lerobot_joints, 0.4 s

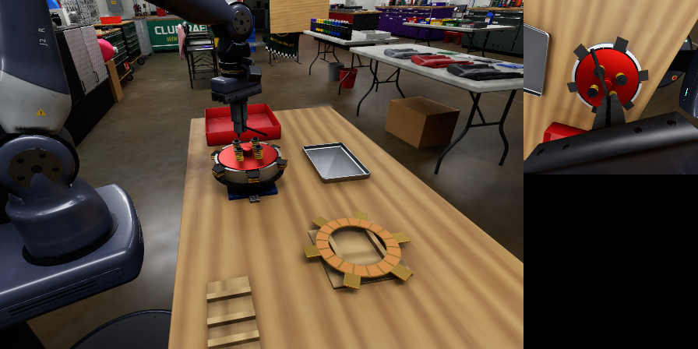R joints -7 21 95 0 63 77, 449 51 972, 0 1 -100, -94 -34 0, 4. Torso joints 467. Base. Camera 199 -563 1228, 38 77 -51, 89 -46 -4
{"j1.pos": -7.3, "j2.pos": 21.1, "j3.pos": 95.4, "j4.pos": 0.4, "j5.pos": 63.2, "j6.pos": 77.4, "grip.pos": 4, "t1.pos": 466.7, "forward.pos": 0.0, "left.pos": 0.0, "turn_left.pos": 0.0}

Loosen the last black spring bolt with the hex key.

{"j1.pos": -7.6, "j2.pos": 20.7, "j3.pos": 95.9, "j4.pos": 0.2, "j5.pos": 63.1, "j6.pos": 85.1, "grip.pos": 0, "t1.pos": 466.7, "forward.pos": -0.1, "left.pos": 0.0, "turn_left.pos": 0.0}
